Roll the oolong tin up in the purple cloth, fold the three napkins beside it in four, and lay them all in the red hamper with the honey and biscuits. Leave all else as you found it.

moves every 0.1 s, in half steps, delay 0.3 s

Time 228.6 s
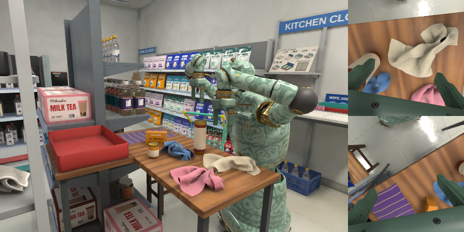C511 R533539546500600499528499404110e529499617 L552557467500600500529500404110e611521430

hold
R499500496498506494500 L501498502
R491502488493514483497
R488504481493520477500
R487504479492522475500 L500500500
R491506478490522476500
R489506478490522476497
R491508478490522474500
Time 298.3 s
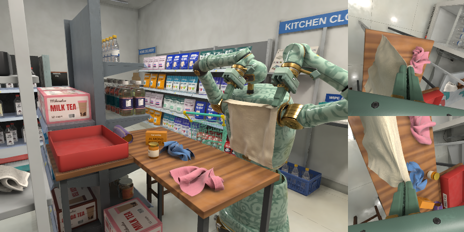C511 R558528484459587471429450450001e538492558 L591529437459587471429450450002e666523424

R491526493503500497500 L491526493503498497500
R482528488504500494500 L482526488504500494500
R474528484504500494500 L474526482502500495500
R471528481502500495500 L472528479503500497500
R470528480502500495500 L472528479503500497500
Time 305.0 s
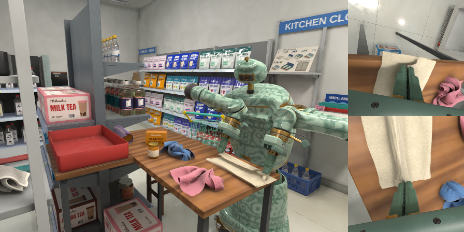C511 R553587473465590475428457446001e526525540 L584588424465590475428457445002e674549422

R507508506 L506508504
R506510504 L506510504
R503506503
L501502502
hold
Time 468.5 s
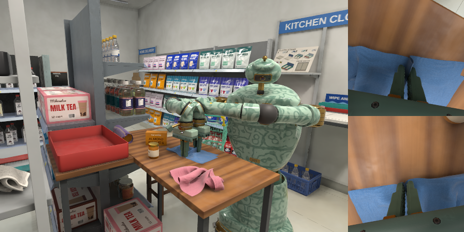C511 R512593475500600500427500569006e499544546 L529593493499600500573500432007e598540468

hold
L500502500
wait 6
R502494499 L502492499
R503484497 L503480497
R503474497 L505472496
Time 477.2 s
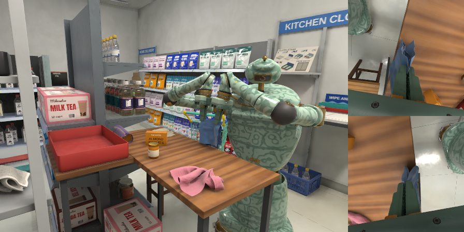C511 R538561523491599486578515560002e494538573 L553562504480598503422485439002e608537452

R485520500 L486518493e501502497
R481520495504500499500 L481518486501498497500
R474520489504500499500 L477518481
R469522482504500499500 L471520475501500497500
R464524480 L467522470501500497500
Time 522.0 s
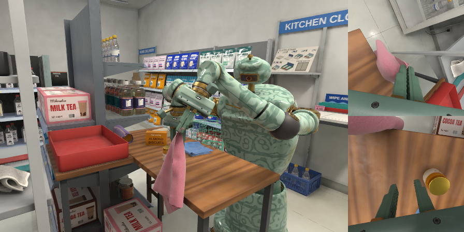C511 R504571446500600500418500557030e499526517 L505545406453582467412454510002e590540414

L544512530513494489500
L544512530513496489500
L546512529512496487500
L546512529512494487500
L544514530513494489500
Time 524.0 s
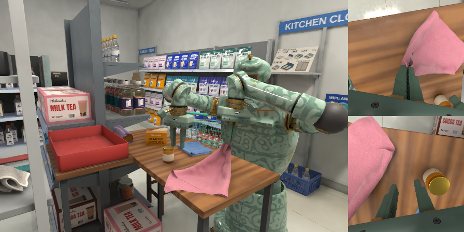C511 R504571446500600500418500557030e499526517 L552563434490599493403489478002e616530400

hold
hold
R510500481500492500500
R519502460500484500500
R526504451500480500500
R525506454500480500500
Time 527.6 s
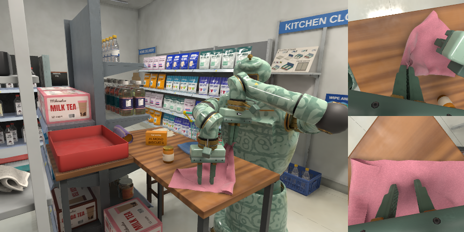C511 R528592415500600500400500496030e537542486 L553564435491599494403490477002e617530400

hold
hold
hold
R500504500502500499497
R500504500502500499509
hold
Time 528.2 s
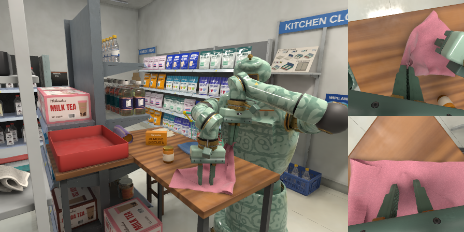C511 R528593415500600499400500496027e534542487 L554564435491599494403490477002e617530400

hold
R500504500498500501497
hold
hold
hold
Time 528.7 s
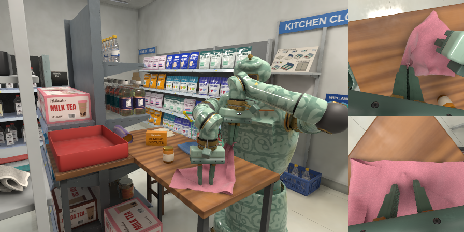C511 R528593415500600500400501496026e536542486 L553564435491599494403490477002e617530400

R501504502500500500497
hold
hold
hold
R500504500501500502496
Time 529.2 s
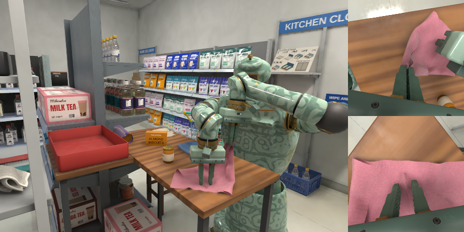C511 R528593415500600499400500496021e534542487 L554564435491599494403490477002e617530400

hold
hold
hold
R500504500500500500496
hold
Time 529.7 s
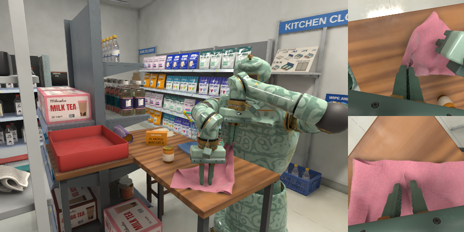C511 R528593415500600500400500496017e535542487 L554564435491599494403490477002e617530400

hold
hold
R498504501500500500494
hold
R500504500500500500503
hold
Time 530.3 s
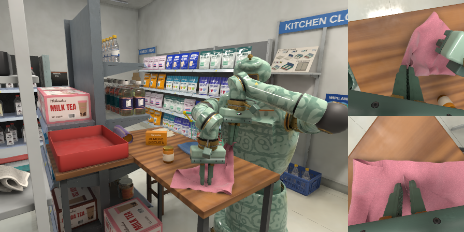C511 R528593415500600500400500496013e535542487 L553564435491599494403490477002e617530400

R501504502500500500495
hold
hold
R500504500
hold
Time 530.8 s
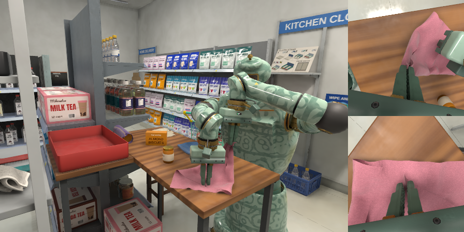C511 R528593415500600500400500496003e535542487 L553564435491599494403490477002e617530400

hold
hold
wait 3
R500494504
R500482506
R499474509
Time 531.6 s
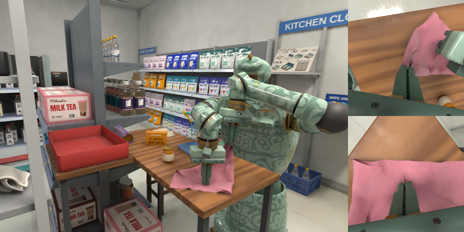C511 R528593415500600500400500496002e535542487 L553564435491599494403490477002e617530400

R500470511
R497470514
R497470514
R493466516
R494468517
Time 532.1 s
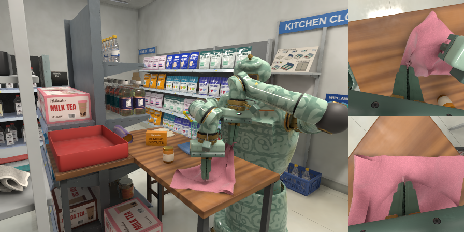C511 R528587416500600499400500496002e531539489 L553564435491599494403490477002e617530400

R496480512
hold
hold
hold
R493482514497514503500 L502488495498504501500
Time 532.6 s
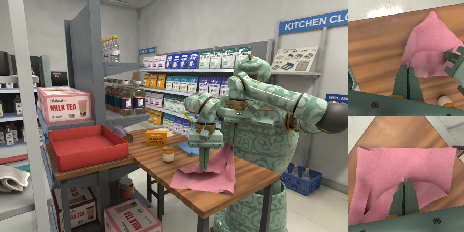C511 R526581420500600499400500496002e525535492 L553564435491599494403490477002e617530400

R482464526495526504500 L506478489495506504500
R478454532493530505500 L507472486494506507500
R481454529493532505500 L507472486493506505500
R481456527494532507500 L505472485495506504500
R481456527494532507500 L505472485495506504500
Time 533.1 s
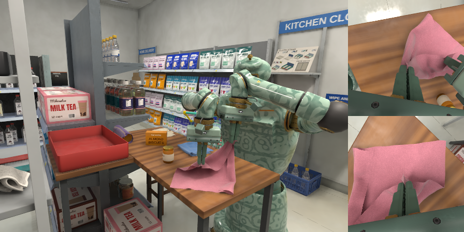C511 R523575424497600496401497511002e518531497 L554560433488599492403487481002e619529400

R482456526493530505500e477482524 L505470485495508504500
R482454524493530505500e480484525 L502470484495508504500
R482454524490532506500 L500468483494508507500
R481452523488532507500 L496466480492508507500e513484501
R481448523487532505500 L492462475490508508500e514480503
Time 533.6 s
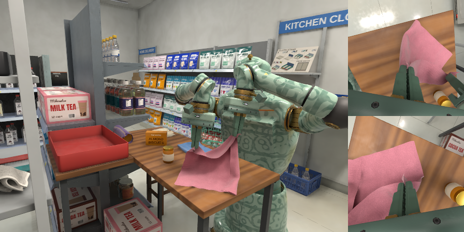C511 R519564430491599492407494537002e512526503 L555553428484598489402483488002e622526400

R481450523487532505500 L489460472490508508500e506484504
R481450523485530506500 L484460472490508508500e495492504
R482452520487530505500 L481462469490508506500e495492504
R481448518487532505500 L477462468490510506500e498488505
R485450517487532505500 L477462470490510508500e493492505
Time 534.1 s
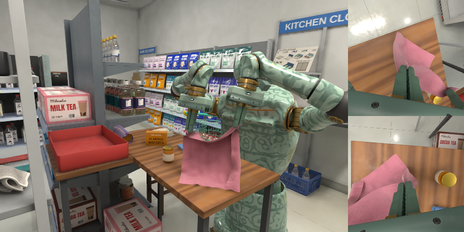C511 R513551436482597485423495564002e507520510 L553544422476596483403476496002e624522400

R486458514485530506500 L476468471490508508500e486502503
R485462510485530506500 L471472471490508508500e484508502
R485464506484528504500 L471472471488508509500e484508502
R490464502483526505500 L473472474489506511500e482508503
R487468499480524504500 L470478473489506511500
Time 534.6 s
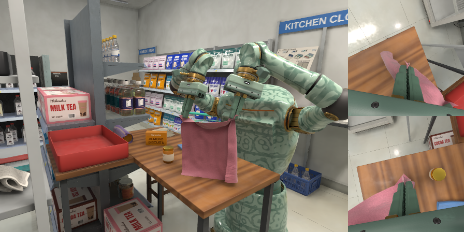C511 R508538440471593478447503585002e506513517 L545534413468592477405469508002e621521402

R482470498478524504500e498484516 L467478472488506509500
R481474497480524504500 L466480473488506509500
R481472495480524504500 L466480473488504509500
R478474489480524504500 L465482471489504511500
R478476489480524504500e504490505 L463482472487506511500
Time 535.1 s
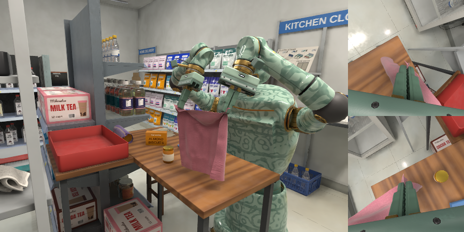C511 R504530440462588471466516593002e505511519 L538528406460587471408463516002e616523403

R478480487481524506500e507488502 L461484472487506510500
R480482488481522506500e505490502 L462486474488506509500
R486488493488514503500 L476492484
hold
hold
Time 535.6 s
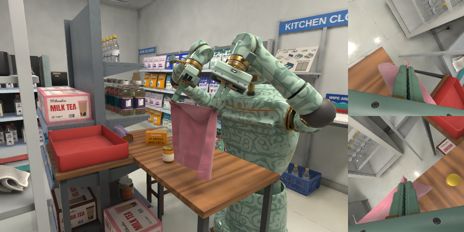C511 R498524437452580466486532594002e506508520 L527524398452580465413458524002e608527405

hold
hold
L500498500
hold
hold
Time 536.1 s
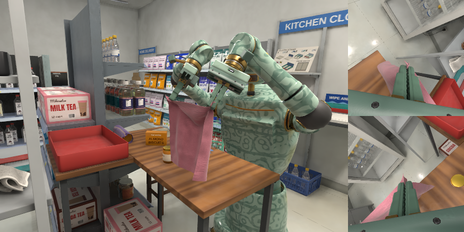C511 R497523436450579465490535593002e507508520 L525524396450579464414457526002e606529405

hold
hold
hold
hold
hold
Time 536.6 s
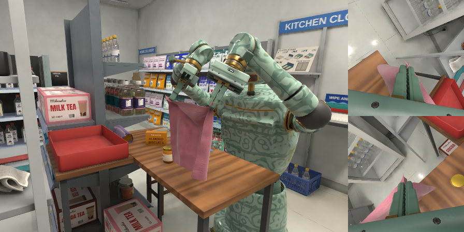C511 R497523436450579465490535593002e507508520 L525524396450579464414457526002e606529406

hold
hold
hold
hold
hold
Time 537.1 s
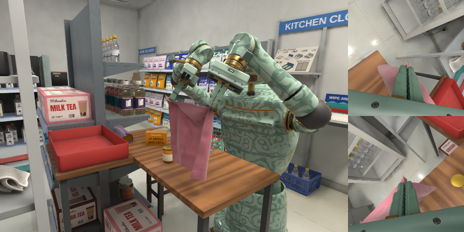C511 R497523436450579465490535593002e507508520 L525524396450579464414457526002e606529406

hold
hold
hold
R474500484494504502500 L476500482498500505500
R448504467490506502500 L451502463495500509500
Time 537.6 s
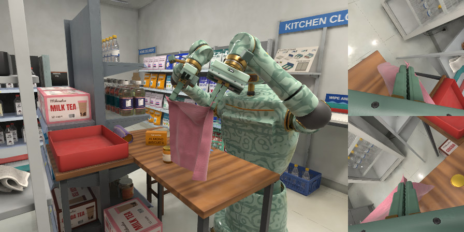C511 R497523436450579465490535593002e507508520 L525524396450579464414457526002e606529406

R439510460488508503500e502516484 L443510458494500507500
R445510464487508505500e502512488 L446510461492500507500
R459508473487508505500 L458510469491500510500
R466516479489508504500 L467516477493500509500
R474532482494504500500e493516498 L476532482498500505500
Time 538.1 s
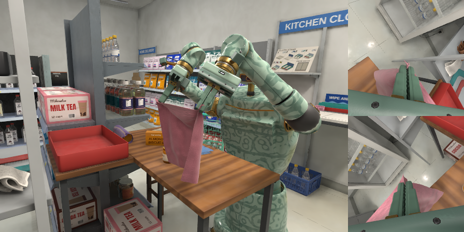C511 R487525430447576463494540591002e507510517 L515525389447576463415454527002e600531409

R480544487499502498500e491518495 L481546486502500499500
R486554493500500496500 L487556490503500497500
R491562493502500495500 L490562491502500495500
R491558495504500494500 L491558495502500495500
R497546499504500494500 L497546497504500494500
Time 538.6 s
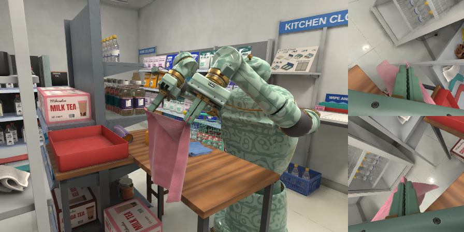C511 R479534425445574461498545589002e506515515 L508534384444574461417452528002e596536410

R507528506504500494500 L507528506506500493500
R516514513505500491500 L516514513505500491500
R527510519509500490500 L527508519507500491500
R536508526509500490500 L536508525507500491500
R540506529507500491500 L541508527506500489500
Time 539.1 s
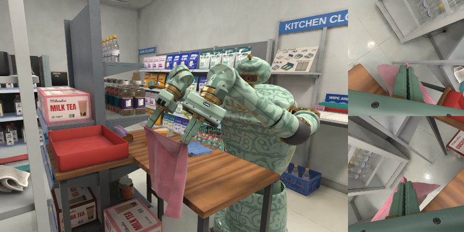C511 R479547425450579464500542591002e503522514 L508547384450579464414456526002e596543409

R540506529506500489500 L542508529508500488500
R540506529508500488500 L540506529508500488500
R540506531509500490500 L542506529508500488500
R541506533509500490500 L544506530510500487500
R543506532508502488500 L545506532510500487500
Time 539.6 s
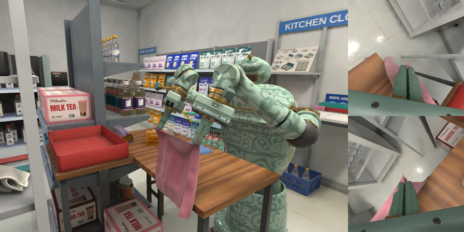C511 R489549431458585469504535594002e501520518 L517549391457585470410463523002e601544406

R545506532508502488500 L546506534508500488500
R546506534508500488500 L546506534508500488500
R546506535508500488500 L548506535508500488500
R546508534509500490500 L548506535508498488500
R546508534509500490500 L547508533510498487500
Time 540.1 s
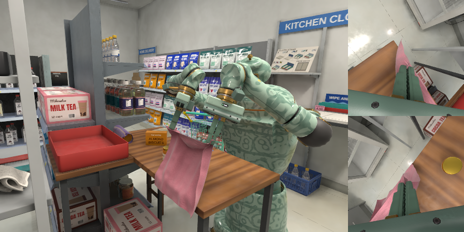C511 R499551439465590475507529596002e500518520 L528551398465590475407470521002e606542403

R543508532508500488500 L547508531510500487500
R540510531508500488500 L542510531508500488500
R540512529507500491500 L542510529507500491500
R542514529506500493500 L542512529505500491500
R542514529506500493500 L542514529505500491500
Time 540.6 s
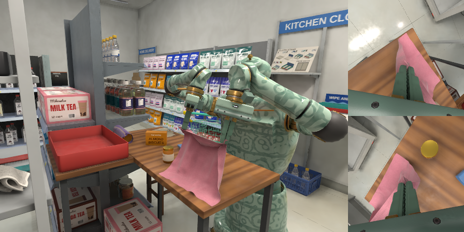C511 R511553447475595481509521597002e499518523 L540553406474595482404478519002e615536400

R538514530507500491500 L540516529507500491500e521500494
R537516528507500491500 L539516528507500491500
R537518528506500493500 L539516528507500491500
R539516528506500493500 L539516528505500491500
R539516528505500491500 L539516528505500491500
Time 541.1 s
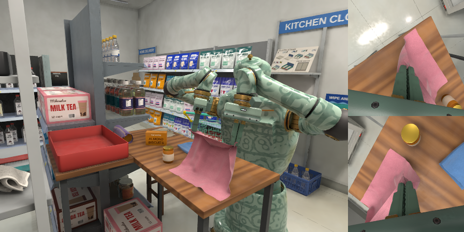C511 R523558456483598487510515598002e497520524 L551558414482598487403485518002e623535397

R537516528505500491500 L536516526506500493500
R535516529506500493500 L536514526506500493500
R536514526505500496500 L536514526504500494500
R538516526505500496500 L537516528502500495500
R536516526502500495500 L536516526502500495500
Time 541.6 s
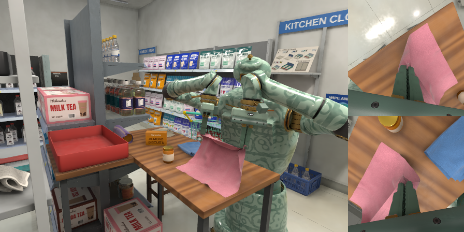C511 R532562463489599492511510599002e496524524 L561563421488599492402490518002e629534396

R534514527502500495500 L536514525505500496500
R534514527503500497500 L536514526505500496500
R536514526505500496500 L538514526502500495500
R534514525e501524487 L533514523502500495500
R521510515e499518492 L521508515
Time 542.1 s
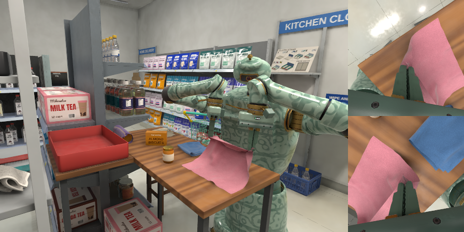C511 R542567469492600494511507599002e496527522 L571567428492600495402493518002e635534395

hold
R501498502
hold
hold
hold
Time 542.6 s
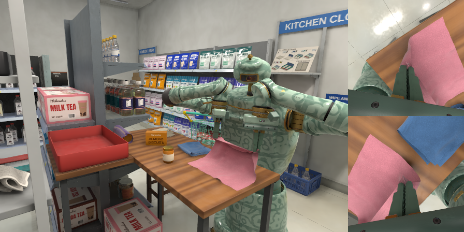C511 R547569472494600496511505599002e496531520 L576569431494600496402495517002e637534395

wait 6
R494500491501500497500 L494500491499502498500
R489500483 L489500483501504497500
R486500480502500499500 L486500480501506497500
R484498483502500499500 L484498483499506498500e488514498
R483502485 L483502485499504498500e487512499
R482506488 L481508486e488514498
